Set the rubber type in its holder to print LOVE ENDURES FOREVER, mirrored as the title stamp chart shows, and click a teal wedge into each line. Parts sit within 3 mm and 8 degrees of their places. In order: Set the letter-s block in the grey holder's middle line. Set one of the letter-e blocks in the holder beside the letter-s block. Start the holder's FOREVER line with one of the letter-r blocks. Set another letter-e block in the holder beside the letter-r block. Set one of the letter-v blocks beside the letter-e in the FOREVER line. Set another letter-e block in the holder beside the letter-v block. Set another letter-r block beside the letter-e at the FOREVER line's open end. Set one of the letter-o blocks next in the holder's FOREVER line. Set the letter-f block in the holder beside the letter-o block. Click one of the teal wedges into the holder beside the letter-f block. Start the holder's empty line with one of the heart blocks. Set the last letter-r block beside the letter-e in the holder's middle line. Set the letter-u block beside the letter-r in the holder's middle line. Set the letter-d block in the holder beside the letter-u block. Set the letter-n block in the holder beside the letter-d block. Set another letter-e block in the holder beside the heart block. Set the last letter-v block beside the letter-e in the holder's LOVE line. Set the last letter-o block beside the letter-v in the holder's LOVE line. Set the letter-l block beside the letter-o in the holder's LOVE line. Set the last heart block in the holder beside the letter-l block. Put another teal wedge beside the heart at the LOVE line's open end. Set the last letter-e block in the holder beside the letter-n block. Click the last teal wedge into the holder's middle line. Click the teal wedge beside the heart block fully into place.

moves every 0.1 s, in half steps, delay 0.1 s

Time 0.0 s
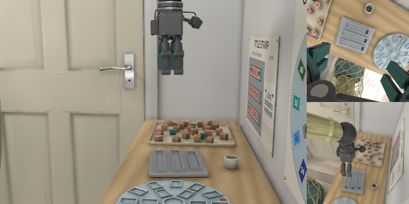C511 R509525472500600501505501400112e425407411

hold
B500500505
B500500516
B500500532
R499500504 B500500546
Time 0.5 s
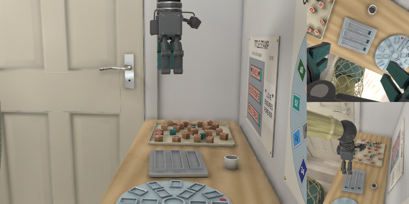C511 R507525479500600501510501400112e427407414

R499500506 B500500558
B500500566
B500500570
R500500502 B500500570
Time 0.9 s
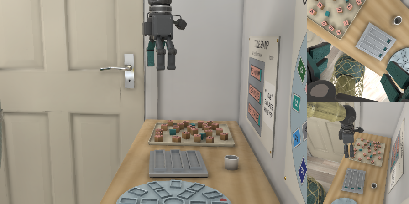C511 R500525509500600501528501404112e433407430

B500500567
B500500558
B500500546
R501498496 B500500531
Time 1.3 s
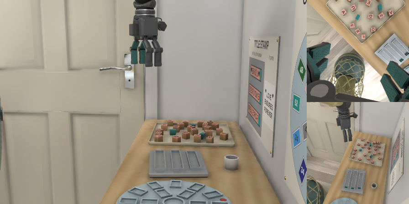C511 R488526534500600500544500410112e436407445

B500500515
R501500496
R501500496
hold
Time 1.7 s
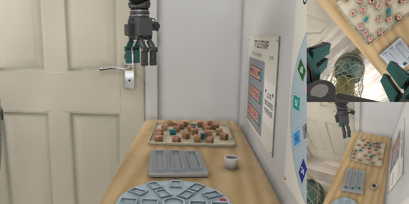C511 R486525537500600500547501412112e436407446

hold
hold
R500506500e500506500
R500520500e500520500
R500536500e500536500
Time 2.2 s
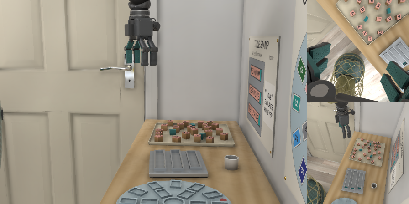C511 R487526537500600501547501411112e436408446

R500548500e502544502
R500552500e501544504
R500550500e501544504
R498542502e500542500
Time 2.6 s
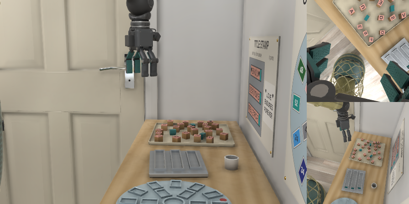C511 R487537537500600500546501411112e437418447

R498540502e500542500
R500540502e500542500
R500542500e500542500
R500536500e498540498
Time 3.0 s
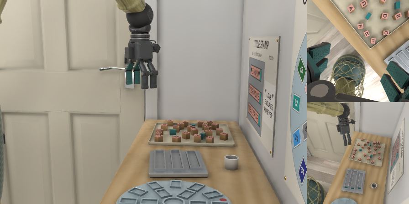C511 R487546537500600500546501411112e437427447

R500526500e497538493
hold
hold
hold
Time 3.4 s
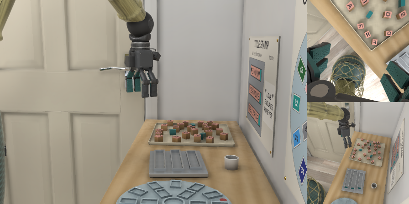C511 R487550537500600501546501411112e436432446

R498502500
hold
R502500498500498500460
R515504496500490500460
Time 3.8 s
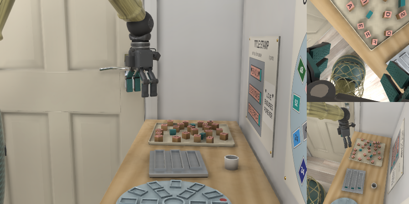C511 R487550537500600500547501412112e437432446

R536512492500480500460
R570530481500464500460
R600550474500448500460
R623572468500432500500
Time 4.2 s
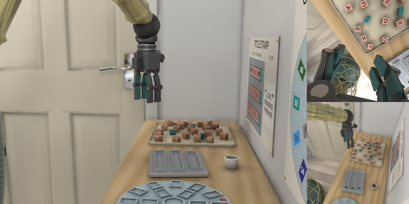C511 R497554534500600500564501423046e451437442

R634582466500426500500
R625580466500432498500
R608568471500442498500
R572546482498458498500e566554481
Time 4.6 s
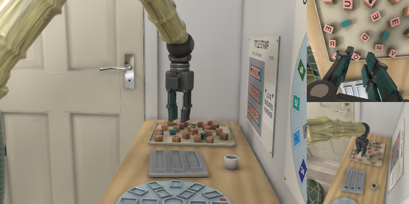C511 R524571528499600500593501463030e477454436

R542528489498474498500
R519512495
hold
R500498502500500498500
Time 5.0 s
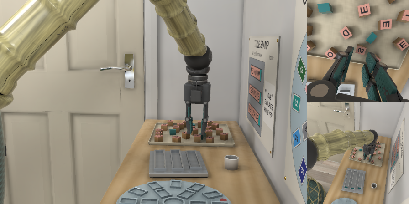C511 R533576525499600500598501479030e483458434

hold
hold
R498502502
R498510502502500500500
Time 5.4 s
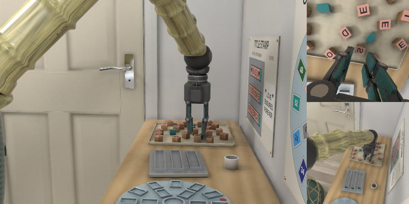C511 R532576526500600500598500479030e482458434

R500518502504500501500
R500524500
R500526500
R500518500
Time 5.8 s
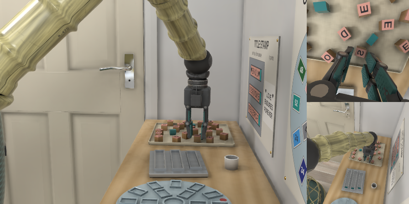C511 R532581526500600501598501479030e484460435

R500510500500500500489
hold
hold
R500500500500500500496
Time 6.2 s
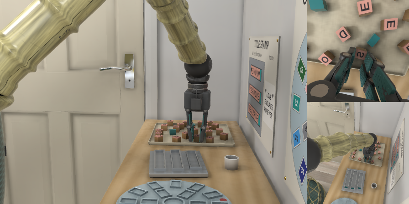C511 R532582526500600501598501479021e485461435

hold
hold
R500498500
R500486500
R498472500
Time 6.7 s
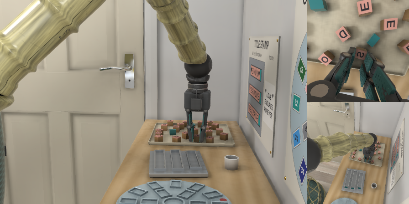C511 R533582526499600501598501479021e484460435

R498454500500502498500
R498446500500506500500
R495452495500518500500
R492466488500534500500
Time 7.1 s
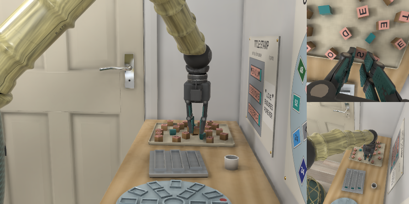C511 R532572525500600502597501476021e480455433

R487482482498554502500e464470506
R483492479498570502500e459468515
R480498472500584500500
R477498468500592500500
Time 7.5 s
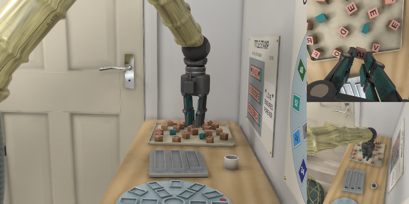C511 R530569521500600501577501436021e470448436

R475496467498596500500
R477500468498598502500
R477500468500598502500
R477498466500598500500
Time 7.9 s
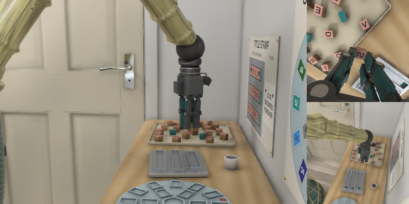C511 R525569514500600501516501401021e455440445

R475498467498598500500e432478545
R475498469498598500500e433482548
R477500468498596500500e432486554
R477500468500596500500e432492557
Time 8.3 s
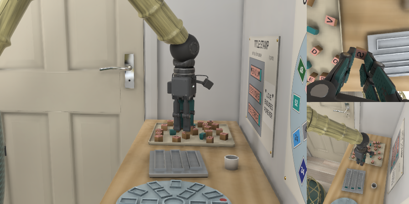C511 R520569507500600501445501416021e440436455

R477502468500594502500e435498558
R479504470498592500500e444502554
R480510474498580500500e467500527
R483512479498562500500e489498502
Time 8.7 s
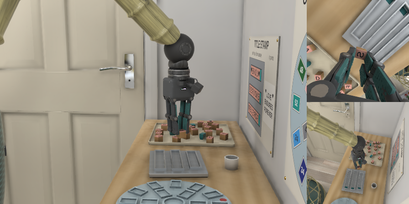C511 R515570500500600500404500471021e429436464

R490510484500542500500e504496488
R495508491500526500500e503498492
R496504497500512500500
hold
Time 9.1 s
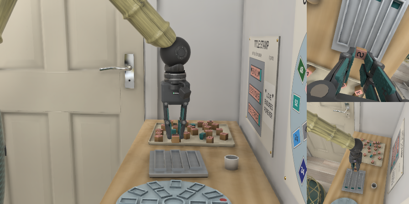C511 R513572497500600500400500499021e430435463

R500498500
R500500498500500500500
R500500500
hold
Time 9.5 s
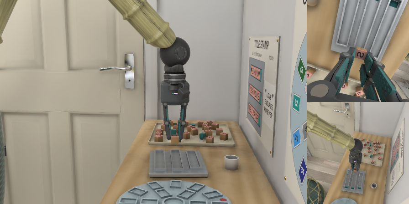C511 R513572497500600500400500499021e430435463

R500506500
R502518498502500500500
R502526498
R502526498
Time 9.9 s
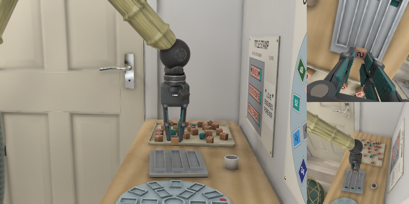C511 R513575497500600501400500499021e432436463

R500522502
R499520506
R499516508
R499512508
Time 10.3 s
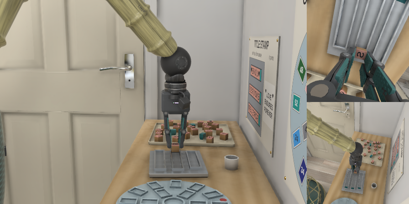C511 R513579498500600501400500499021e434438465

R499506506
hold
R499502504502500500500
hold
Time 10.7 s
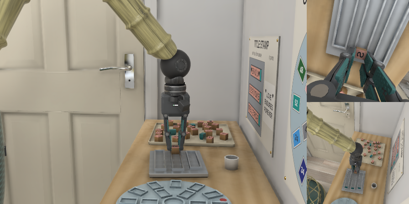C511 R513580498500600500400500499021e435438466

hold
R499502504502500500515
R499502504502500500508
hold
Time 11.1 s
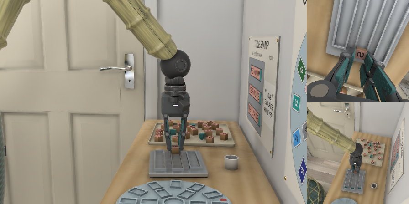C511 R513581499500600501400500500033e435438466

hold
hold
R500500498
R500494498
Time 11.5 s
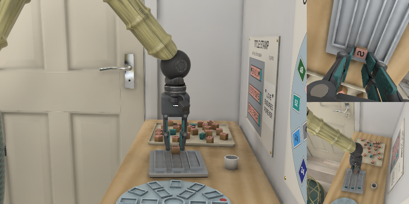C511 R513581499500600501400500499029e435438465

R500484498
R502472502
R503462509502500500500
R511460520504498501500
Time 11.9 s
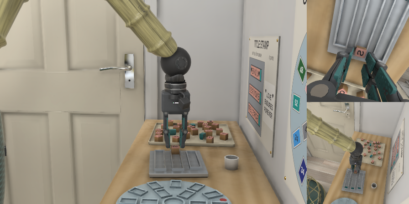C511 R514577499500600502400500499029e432436464

R522466536510496502500
R537478557516494503500
R550488577520492503500
R561494595526490502500e586526470
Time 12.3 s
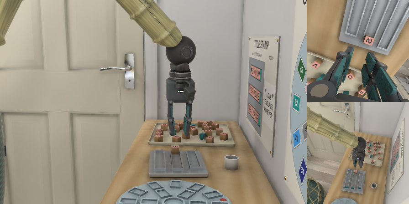C511 R519570508498599510400499496029e440438460

R567496607530490503500e601534466
R571498609532490503500e604544473
R569506607530490501500e601554478
R561512597528490501500e592556483
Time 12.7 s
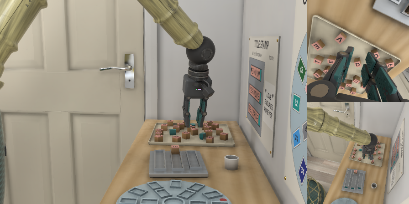C511 R534569531494595529401497488029e460447456

R552518580524492500500e577554489
R537518557518496499500e558544492
R522518538512498498500
R511510520509498497500
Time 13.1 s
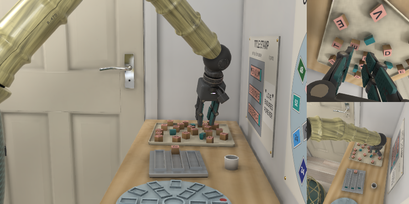C511 R543573546491590542402499483029e473456455

R503504509
R502500502
hold
hold
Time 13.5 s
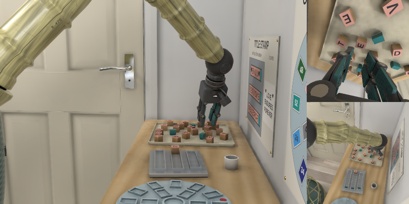C511 R544574548492589545402500482029e474457454

R500508500500502500500
R502516500
R502524500502502500500
R502526500
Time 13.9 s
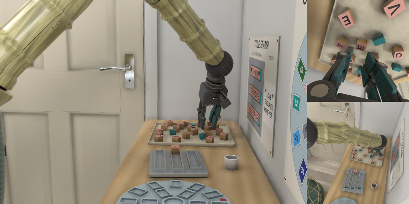C511 R545577548492589545401500483029e476459454

R500518500500500500500
R498510500500500500490
hold
hold
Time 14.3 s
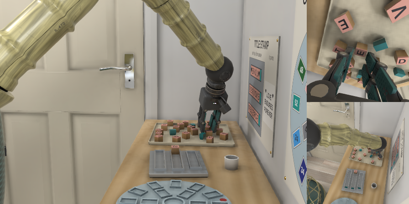C511 R545580548492589546401500483029e477460455

hold
hold
hold
R500498500500500500496
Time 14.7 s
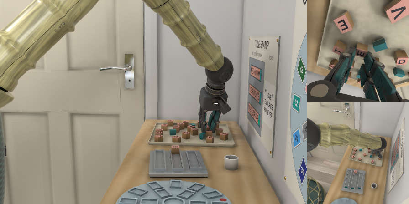C511 R545580548492589546401500483022e477460454

R500486500
R500472500
R498456500498498500500
R497450495496494497500
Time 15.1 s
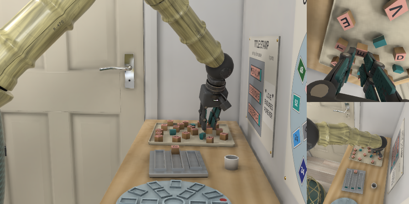C511 R545574548492589545401500483021e475458454

R492454485494480489500
R487464471491464482500
R477482454486442477500
R469494442480426472500
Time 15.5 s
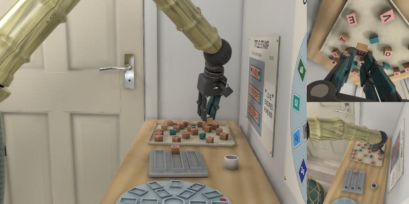C511 R542567542493592537410510457021e470452451

R466502436477414470500
R465502433476410474500e486478473
R465504431475408480500e493484470
R467504430474406484500e492486472
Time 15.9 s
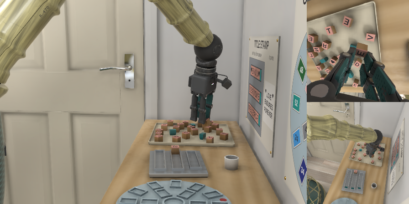C511 R534568527494598517458513410021e466447445

R465504431473404489500e494490473
R465500433473404493500e497490471
R465498431472406499500e501492468
R465496431471406505500
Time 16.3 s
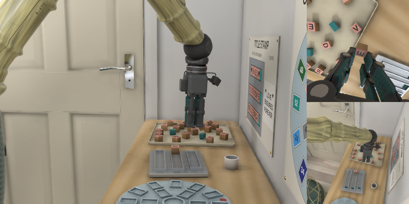C511 R527568512497600495527496404021e465445437

R465498431472406510500
R465498431471406515500
R465498431470408521500e516506462
R467502434471410526500e521510461
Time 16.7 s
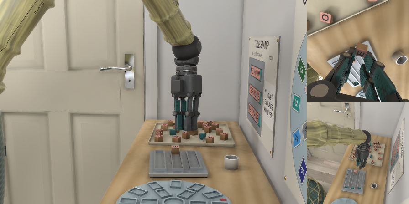C511 R520567497498596473583486445021e467444429

R468508440473418526500e521512469
R472510447476432524500e520512477
R480510462483452519500
R488510478489472514500
